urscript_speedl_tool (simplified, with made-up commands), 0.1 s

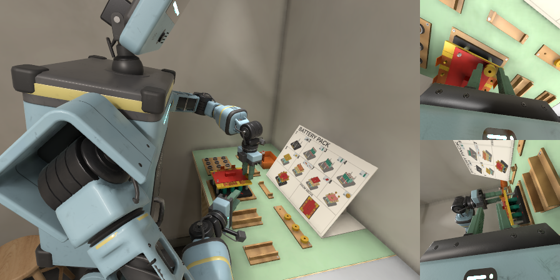R 92 501 643, 54 0 84, 0 100 0, 28. L 166 536 847, 0 100 0, 46 0 -89, 32. Base. Camera 633, 0 40 92, 100 0 0

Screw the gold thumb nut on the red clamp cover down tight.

right: speedl(in_tool([0.000, 0.000, 0.000, 0.00, 0.00, 0.00]), a=5)
right: rq_move(189)
left: speedl(in_tool([0.000, 0.000, 0.000, -0.01, 0.01, -2.03]), a=5)
left: rq_move(181)
set_base([0.000, 0.000, 0.00])
